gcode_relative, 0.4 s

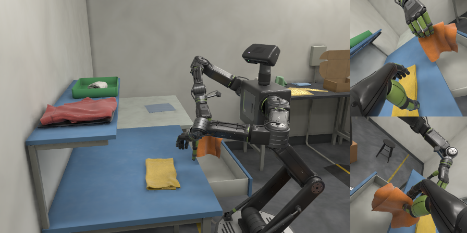R 349 61 998, -1 4 -100, 1 100 4, 9, tips 15 35 125, 21 60 126, 4 59 125, -13 53 121, -28 54 110. L 477 248 966, 5 -18 -98, -25 95 -18, 78, tips 15 0 125, 21 -93 126, 4 -93 125, -13 -94 122, -28 -95 107. Base. Camera 725 1529 1574, -13 -94 -31, -99 15 -1

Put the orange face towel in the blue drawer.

T1 G91 G1 X-25.4 Y34.6 Z-14.8 A1.8 B-0.3 C-0.1 S0.0
T2 G91 G1 X0.0 Y0.0 Z0.0 A0.0 B0.0 C0.0 S78.0
